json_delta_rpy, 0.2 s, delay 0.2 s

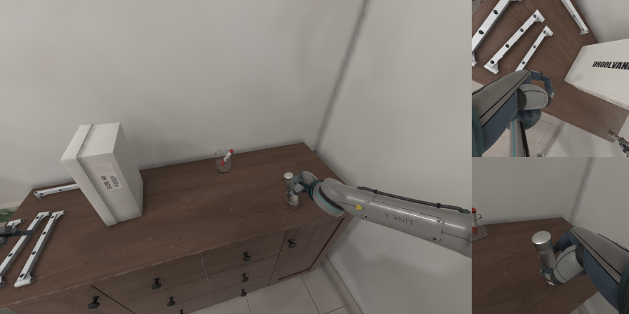R 614 -89 115, 22 47 -85, 95 -28 10, 6, tips 15 28 122, 16 64 123, 7 33 71, -8 28 65, -17 31 57. L 246 622 176, 44 -86 -24, -27 -38 88, 0, tips 33 -78 94, 29 -110 116, 5 -28 74, -8 -26 69, -19 -29 64. Camera 134 17 625, 76 16 -63, 21 -98 0

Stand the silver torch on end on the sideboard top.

{"right": {"position": {"x": -0.2, "y": -7.0, "z": -5.5}, "rotation": {"roll": 5.0, "pitch": 0.3, "yaw": -2.2}, "grip": 0.00}}
